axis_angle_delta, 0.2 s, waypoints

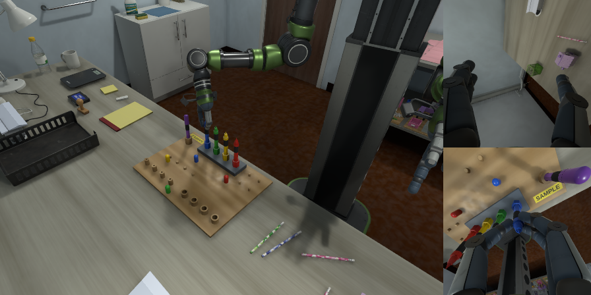R 385 -438 145, -1 0 -100, -56 -83 1, 8, tips 0 -14 146, 12 11 147, -12 12 147. L 546 222 406, 86 0 -51, -51 0 -86, 126, tips 0 75 145, 12 -74 147, -12 -74 147. Base. Camera 1047 142 775, -60 -46 -65, -60 80 -1

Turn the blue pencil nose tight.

right position: 0.0 0.0 0.0; rotation: -0.01 -0.01 -1.00 38.0; gripper: 0.0; thumb: 0.0 0.4 -0.2; index: 0.0 -0.2 -0.1; middle: 0.0 -0.4 -0.2
left position: 0.0 0.0 0.0
base: 0.0 0.0 0.0
